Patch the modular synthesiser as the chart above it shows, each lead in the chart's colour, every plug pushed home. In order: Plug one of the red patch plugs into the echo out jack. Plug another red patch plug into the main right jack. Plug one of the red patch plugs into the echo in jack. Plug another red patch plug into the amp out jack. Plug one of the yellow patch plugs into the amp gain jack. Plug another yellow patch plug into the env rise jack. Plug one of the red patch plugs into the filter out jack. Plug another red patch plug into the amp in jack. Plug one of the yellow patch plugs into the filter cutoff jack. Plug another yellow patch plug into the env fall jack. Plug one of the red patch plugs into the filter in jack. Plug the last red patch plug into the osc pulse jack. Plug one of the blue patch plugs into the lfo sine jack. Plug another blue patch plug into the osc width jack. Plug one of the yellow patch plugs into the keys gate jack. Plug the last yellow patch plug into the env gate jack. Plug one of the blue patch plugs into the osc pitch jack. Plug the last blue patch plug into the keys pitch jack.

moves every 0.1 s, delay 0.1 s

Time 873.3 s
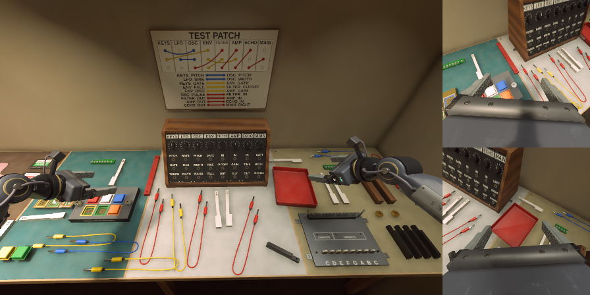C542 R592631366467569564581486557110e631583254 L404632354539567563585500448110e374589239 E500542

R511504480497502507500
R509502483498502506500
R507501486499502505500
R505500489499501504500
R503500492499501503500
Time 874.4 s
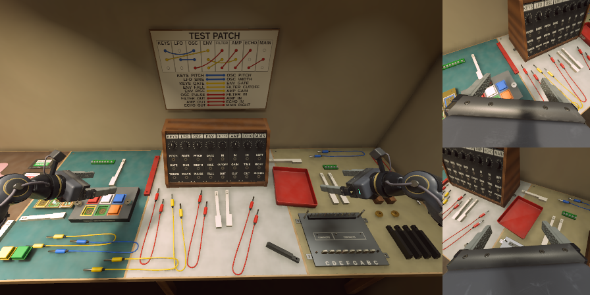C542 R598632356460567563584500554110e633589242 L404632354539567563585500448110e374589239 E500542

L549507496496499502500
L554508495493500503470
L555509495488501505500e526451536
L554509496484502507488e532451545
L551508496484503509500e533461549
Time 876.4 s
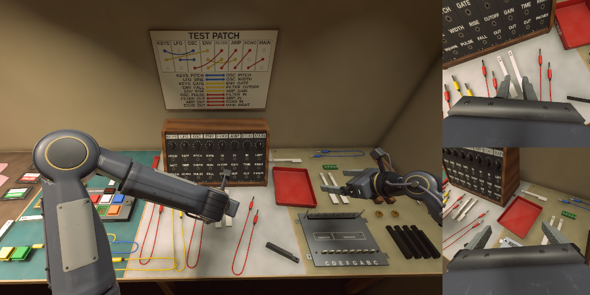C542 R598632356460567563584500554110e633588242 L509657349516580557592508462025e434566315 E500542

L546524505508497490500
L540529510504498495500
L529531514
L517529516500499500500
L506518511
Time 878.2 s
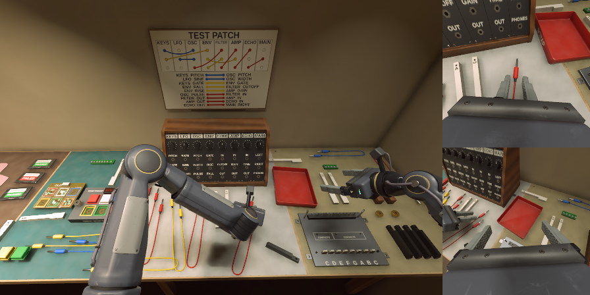C542 R598632356460567563584500554110e632588241 L532675356523571567594500467025e456588329 E500542

L503520517501502500500
L503515513
L502509507
hold
hold
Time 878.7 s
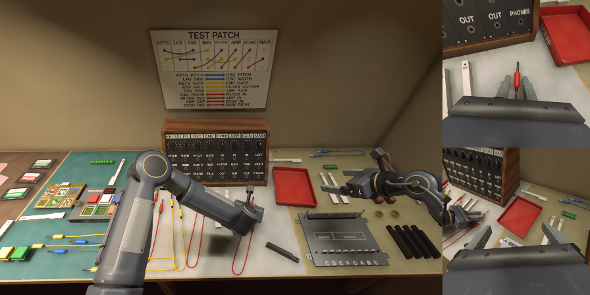C542 R598632356460567563584500554110e632588241 L534683363524571567594501465025e457594331 E500542

L499499499500500499475
hold
L499499499500500500500
hold
hold
hold
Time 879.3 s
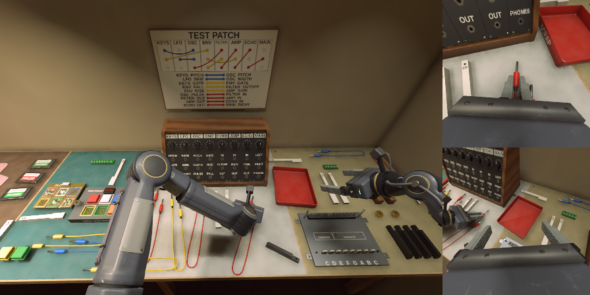C542 R598632356460567563584500554110e632588241 L534683363525571566594500465012e457595331 E500542

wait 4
L499483498
L499466497
L502453498501502500500
L504448499502504499500
L505444501502504500500
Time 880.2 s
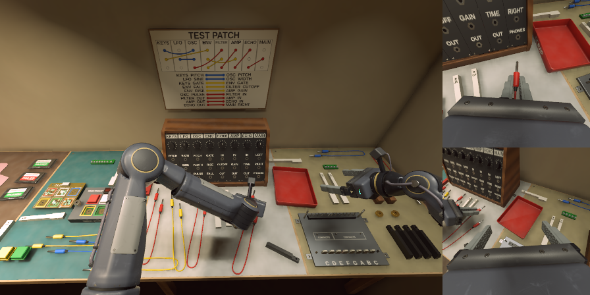C542 R598632356460567563584500554110e632588241 L534669363526570567593500463012e455586329 E500542

L505443501501504501500
L506444501501504502500e491469483
L505444500501503502500e491473483
L505443502501503502500
L507444502500504502500
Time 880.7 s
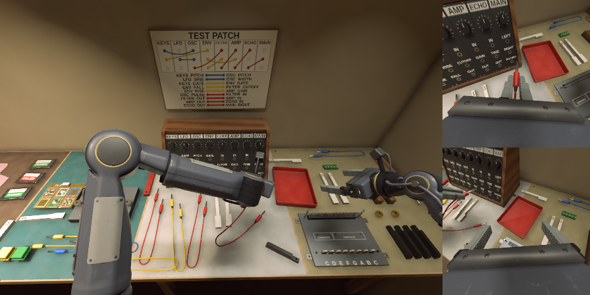C542 R598632356460567563584500554110e632588241 L537640363529569566590503457012e449568320 E500542

L509444504501504501500
L510445504502504500500
L510443505503505500500
L510442505504506499500e498492493
L511442504504507498500
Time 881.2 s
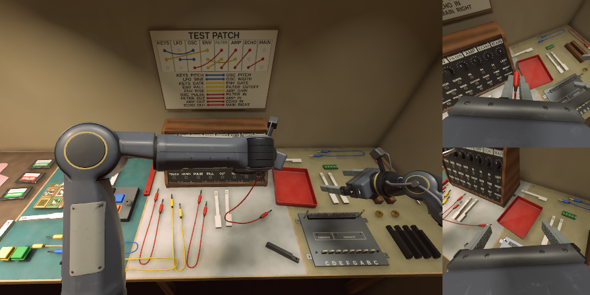C542 R598632356460567563584500554110e632588241 L543611366533568566587506450012e447559312 E500542

L510442504505507497500
L509442503506507496500
L509442501506507495500
L508441500506507494500
R498499499 L506446500506507494500
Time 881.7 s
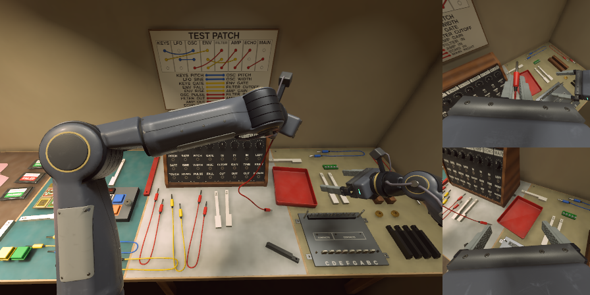C542 R598632356460567563584500554110e632588242 L548581368545559566580506440012e446555308 E500542

R492501498497504498500 L504458500506506494500
R484504497493508496496 L503472501504504496500
R477505496491512495500e475445514 L502481501502502497500
R475506495490514495494e467441519 L502485500502502498500
R474507494489514495500e462443523 L501486499502502498500
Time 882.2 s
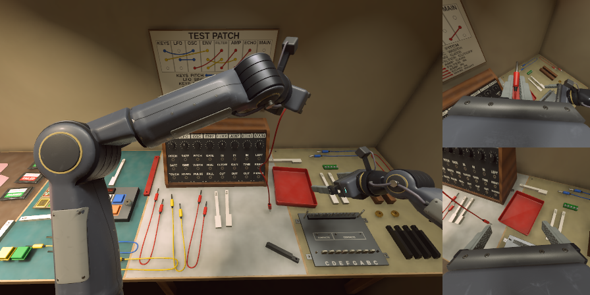C542 R591635355472575560591500542106e627575245 L551564369555551566575504434012e446554307 E500542

R473507494488514496500e459451527 L501483498502502498500
R475506494488514497500 L500474497503503496500
R475506494488514497496 L499464495504505494500
R474506494488514497500 L493461490506507492500
R474506494487514498500 L486464486506508491500
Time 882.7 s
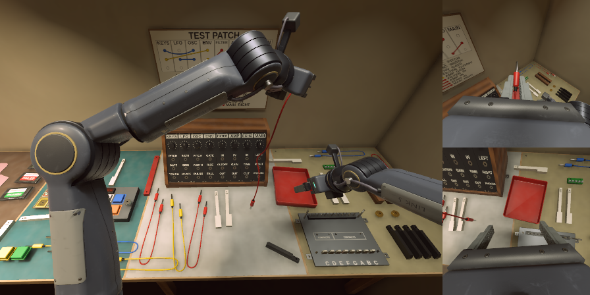C542 R578638352491588547598500518100e607552257 L551550368563543565571503430012e446553306 E500542

R474506494487514499500 L480475483506508491500e465502495
R474506495488515500497 L477486481506508491500
R473507495488515500500 L476494481505507492500
R473506494487514501500 L474495480504507493500
R474506494487514501500 L471496478503507494500
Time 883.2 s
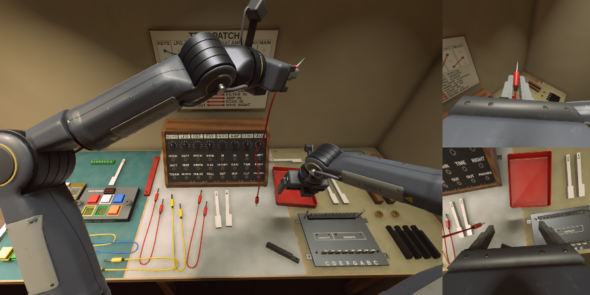C542 R565642350502596527600500492097e603552273 L541542359576526559561500421012e429554302 E500542

R474507494488514502500 L467496476503506495500
R473507494488514503500 L465497476503505497500
R474506494488514503497 L467498477502503498500
R473507495488514504500 L470499480501502499500
R474507495489514505500 L474499484
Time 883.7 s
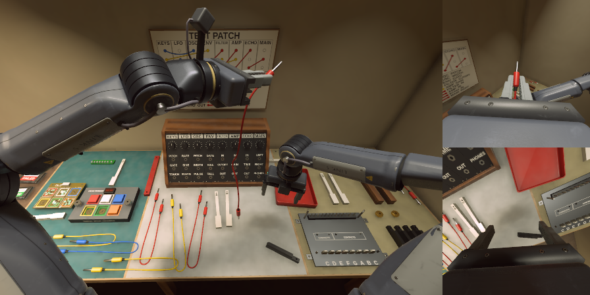C542 R552646347502600504594500467097e600558290 L525540347583518554554500416012e409558292 E500542

R475507495489514505500 L476499485
R475506495489514506500 L478500486
R474506495489514507500 L480500487
R474507495490514507500e498517518 L484500490
R475507495490514507500 L491499494
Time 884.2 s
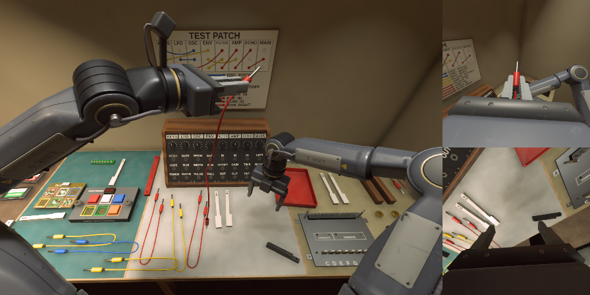C542 R538650345489598484583500444094e597564301 L513540341583518553554500416012e398563287 E500542

R474507495490514508497
R475506495491514509500
R474506495492515509500
R475506495492515509500
R475506495493514510500e507520509
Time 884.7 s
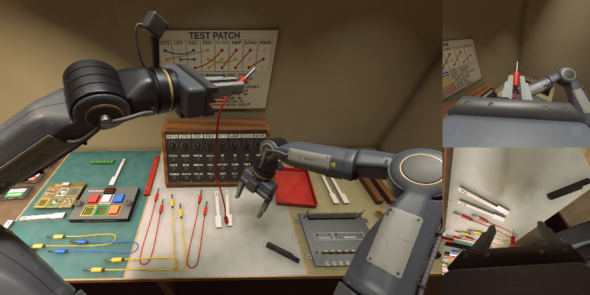C542 R525654343470592474565500424091e596572308 L511540340583518553554500416012e397564286 E500542

R478506496494512509500e513525507
R483504496496509508500e512524506
R491502497498505504500e507514503
Re503506501
hold
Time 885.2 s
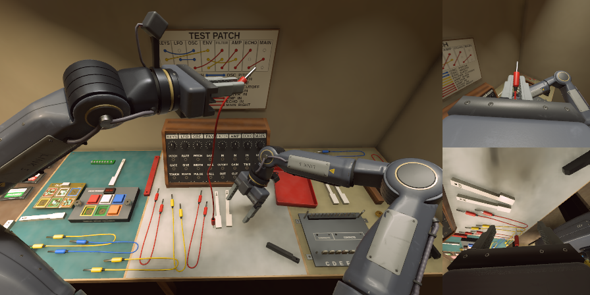C542 R516656341455585473552500414091e601581311 L511540340583518553554500416012e397564286 E500542

R500499500
hold
hold
R500499498 L501500498
hold
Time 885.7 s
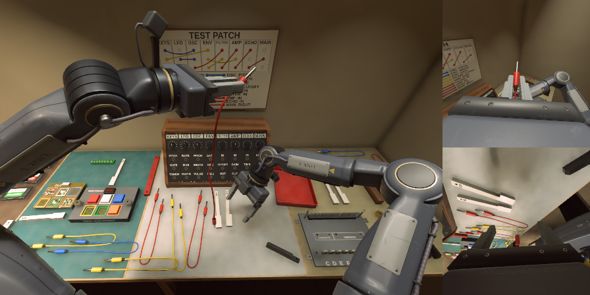C542 R516656342455585473552500414091e601582311 L512540340583518553554500416012e397564286 E500542

hold
L500499498
hold
hold
hold
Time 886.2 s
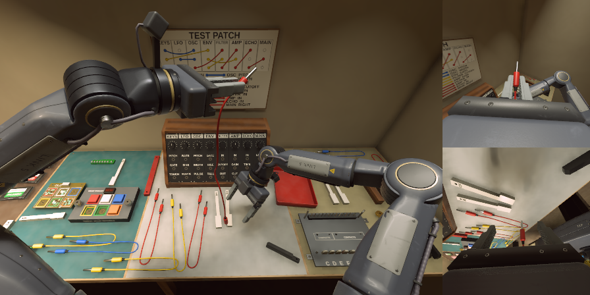C542 R516656341455585473552500414091e601581311 L512540340583518553554500416012e397564286 E500542

hold
hold
hold
hold
hold
